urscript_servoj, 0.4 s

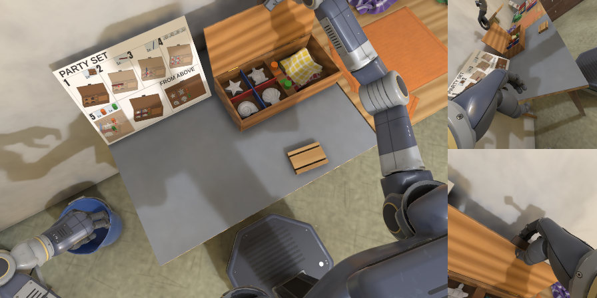R joints 23 91 -50 42 48 -63 12, 780 -255 294, 30 0 -95, 95 0 30, 18, tips 15 31 124, 24 64 125, 6 65 125, -10 40 66, -22 39 60. L joints 79 79 -61 61 112 -108 -81, 416 464 173, 5 -13 -99, -31 94 -14, 29, tips 14 -25 124, 24 -69 125, 7 -69 125, -10 -40 66, -21 -39 59. Torso joints 487. Base. Camera 223 173 946, 29 -14 -95, -47 -88 -1
servoj([0.4016, 1.5871, -0.8800, 0.7340, 0.8325, -1.0937, 0.2177]) # right
rq_move(207) # right
set_thumb([0.015, 0.031, 0.124]) # right
set_index([0.024, 0.064, 0.125]) # right
set_middle([0.006, 0.065, 0.125]) # right
set_ring([-0.010, 0.040, 0.066]) # right
set_little([-0.022, 0.039, 0.060]) # right
servoj([1.3749, 1.3745, -1.0616, 1.0650, 1.9628, -1.8813, -1.4191]) # left
rq_move(178) # left
set_thumb([0.014, -0.025, 0.124]) # left
set_index([0.024, -0.069, 0.125]) # left
set_middle([0.007, -0.069, 0.125]) # left
set_ring([-0.010, -0.040, 0.066]) # left
set_little([-0.021, -0.039, 0.059]) # left
set_torso([0.487])
set_base([0.000, 0.000, 0.0000])

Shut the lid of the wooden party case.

servoj([0.4417, 1.5634, -0.8797, 0.8330, 0.8162, -1.1230, 0.2580]) # right
rq_move(249) # right
set_thumb([0.016, 0.042, 0.120]) # right
set_index([0.023, 0.059, 0.124]) # right
set_middle([0.007, 0.059, 0.123]) # right
set_ring([-0.010, 0.041, 0.061]) # right
set_little([-0.020, 0.040, 0.055]) # right
servoj([1.3744, 1.3745, -1.0618, 1.0639, 1.9625, -1.8812, -1.4197]) # left
set_thumb([0.015, -0.025, 0.124]) # left
set_middle([0.007, -0.068, 0.125]) # left
